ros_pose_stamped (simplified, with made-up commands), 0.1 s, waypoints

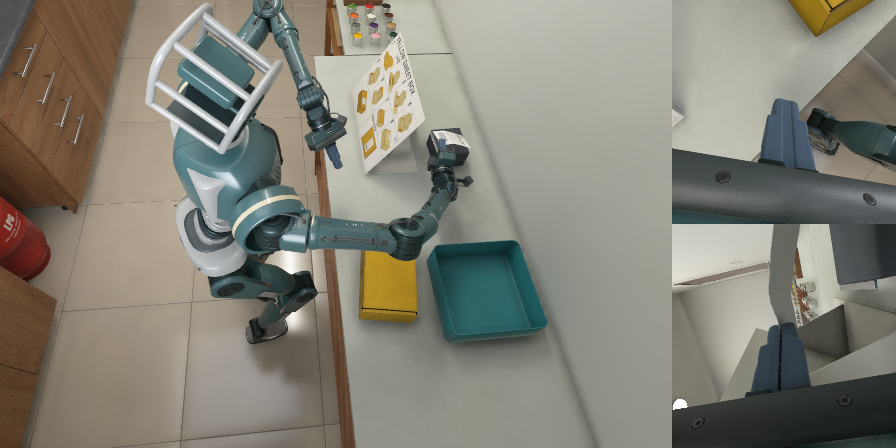R 680 -89 167, 56 83 -8, -3 -8 -100, 0. L 326 -38 189, 15 -60 -78, -97 -22 -2, 0. Base. Camera -69 -674 1142, 27 41 -87, 89 -46 6
right_pose: {position: {x: 0.6803, y: -0.0892, z: 0.1669}, orientation: {x: -0.704, y: 0.208, z: -0.206, w: 0.647}}
right_gripper: {position: 0.0000}
left_pose: {position: {x: 0.3262, y: -0.0385, z: 0.1889}, orientation: {x: 0.737, y: -0.591, z: 0.262, w: 0.198}}
left_gripper: {position: 0.0000}
base: {forward: 0.0000, left: 0.0000, turn_left: 0.000}

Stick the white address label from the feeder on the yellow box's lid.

right_pose: {position: {x: 0.6760, y: -0.0954, z: 0.1725}, orientation: {x: -0.706, y: 0.204, z: -0.207, w: 0.645}}
right_gripper: {position: 0.0008}
left_pose: {position: {x: 0.3264, y: -0.0387, z: 0.1879}, orientation: {x: 0.737, y: -0.591, z: 0.262, w: 0.196}}
base: {forward: 0.0000, left: 0.0001, turn_left: 0.001}
